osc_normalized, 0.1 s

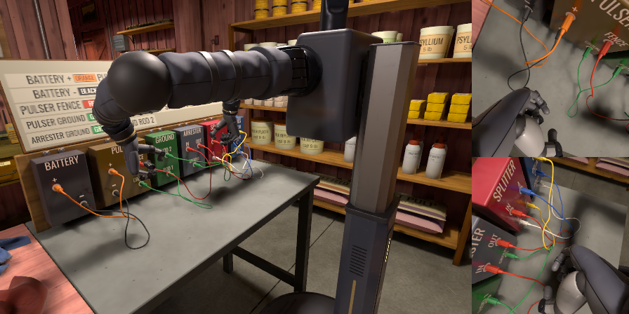R 461 54 194, 38 54 -75, -8 -79 -61, 17, tips 17 25 107, 17 69 108, 6 43 74, -10 40 66, -21 39 60. L 404 353 193, -27 -84 -48, -29 -41 87, 16, tips 17 -25 106, 17 -69 107, 6 -44 74, -10 -40 66, -22 -39 59. Base. Camera -266 779 471, 62 -72 -31, -76 -65 -2

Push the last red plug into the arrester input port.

[-0.081, -0.015, 0.010, 0.030, 0.005, 0.041, 0.64, 0.000, 0.000, 0.000, 0.000, 0.000, 0.000, 0.000, 0.000, 0.000, 0.000, 0.000, 0.000, 0.000, 0.000, 0.000, 0.000, 0.000, 0.000, 0.000, 0.000, 0.000, 0.66, 0.000, 0.000, 0.000, 0.000, 0.000, 0.000, 0.000, 0.000, 0.000, 0.000, 0.000, 0.000, 0.000, 0.000, 0.000, 0.000, 0.000, 0.000]
